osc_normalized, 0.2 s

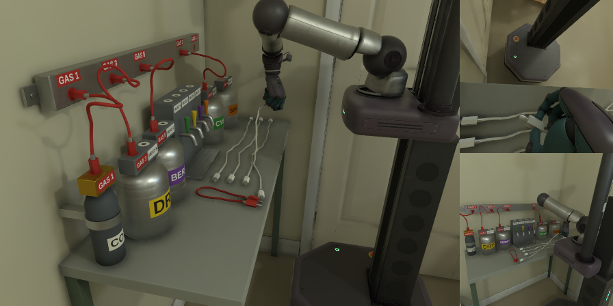R 416 -242 107, 44 -25 -86, -70 50 -50, 4, tips 18 33 106, 19 59 108, 6 45 63, -10 43 56, -22 42 51. Base. Camera 250 1084 508, 22 -88 -41, -97 -24 0

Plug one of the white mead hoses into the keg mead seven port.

[0.094, 0.025, 0.070, 0.061, -0.171, -0.140, 1.00, 0.000, 0.000, 0.000, 0.000, 0.000, 0.000, 0.000, 0.000, 0.000, 0.000, 0.000, 0.000, 0.000, 0.000, 0.000, 0.000, 0.000, 0.000]
